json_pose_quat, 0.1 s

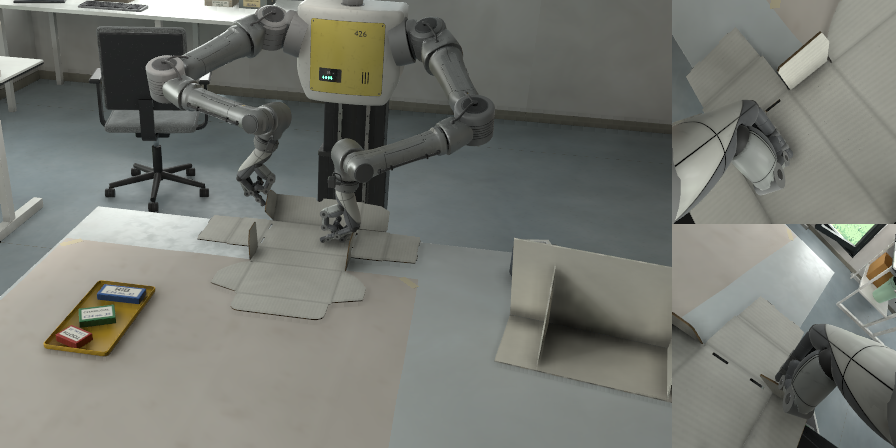R 507 -148 69, -3 36 -93, 6 -93 -37, 0, tips 23 48 87, 19 52 134, 7 47 80, -11 44 71. L 576 38 15, 0 -66 -75, -1 -75 66, 0, tips 23 -48 87, 19 -50 134, 7 -47 80, -11 -43 71. Base. Camera 2429 398 975, -89 -16 -44, -19 98 3
{"right": {"position": [0.507, -0.148, 0.069], "rotation": [0.186, -0.982, -0.033, 0.007], "gripper": 0.000, "thumb": [0.023, 0.048, 0.087], "index": [0.019, 0.052, 0.134], "middle": [0.007, 0.047, 0.080], "ring": [-0.011, 0.044, 0.071]}, "left": {"position": [0.576, 0.038, 0.015], "rotation": [0.351, 0.936, -0.005, 0.002], "gripper": 0.000, "thumb": [0.023, -0.048, 0.087], "index": [0.019, -0.050, 0.134], "middle": [0.007, -0.047, 0.080], "ring": [-0.011, -0.043, 0.071]}, "base": [0.000, 0.000, 0.000]}

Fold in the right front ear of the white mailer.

{"right": {"position": [0.496, -0.167, 0.063], "rotation": [0.187, -0.981, 0.048, -0.011], "thumb": [0.022, 0.048, 0.087], "index": [0.019, 0.051, 0.135]}, "left": {"position": [0.575, 0.039, 0.008], "rotation": [0.346, 0.938, -0.004, -0.002], "index": [0.014, -0.081, 0.139]}}
